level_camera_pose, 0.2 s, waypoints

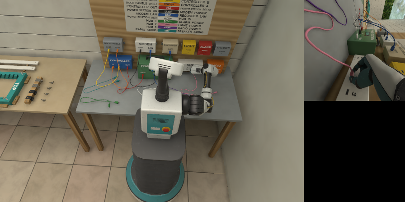R 369 1249 1270, -2 65 76, -100 -3 0, 3, tips 15 34 124, 16 59 126, 7 44 63, -11 43 56, -22 42 51. Base. Camera 2168, 1 80 60, 100 -1 0
R592812568498565576400497500003t500500500i500500500m500500500r500500500l500500500 B500500500

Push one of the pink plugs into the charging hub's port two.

R592812570498564576400497500000t503531486i506469484m500501500l501499501
